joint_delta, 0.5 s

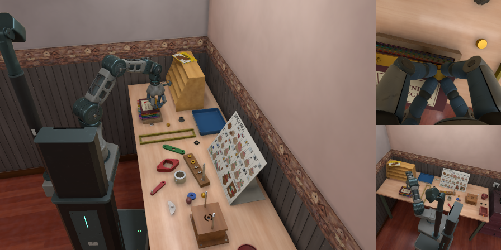R joints -14 58 39 81 0 60 156, 554 -280 102, 0 -1 -100, -94 35 -1, 15, tips 0 -16 156, 18 0 156, 0 18 156, -15 0 154. Torso joints 582. Base. Camera -1056 -432 1184, 79 -2 -61, -2 -100 1

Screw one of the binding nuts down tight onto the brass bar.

R502498499500501503498507t500495499i505500500m500504500r495500500
